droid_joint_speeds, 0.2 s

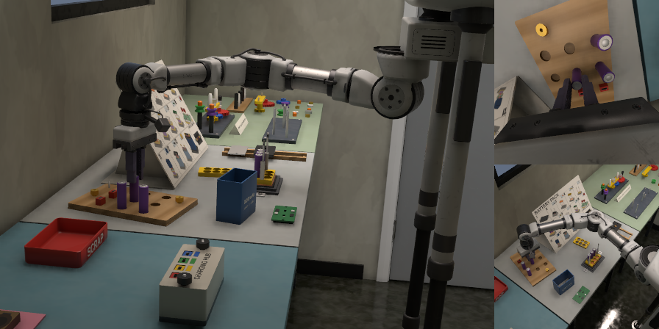R joints 19 93 -90 75 -86 91 -109, 823 195 75, 0 1 -100, 27 96 1, 20. Torso joints 589. Base. Camera 381 1662 548, 12 -95 -28, -99 -14 4

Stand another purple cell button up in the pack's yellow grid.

[0.03, 0.14, 0.09, 0.01, 0.11, 0.12, -0.02, 0.90, 0.000, 0.000, 0.000, 0.00]
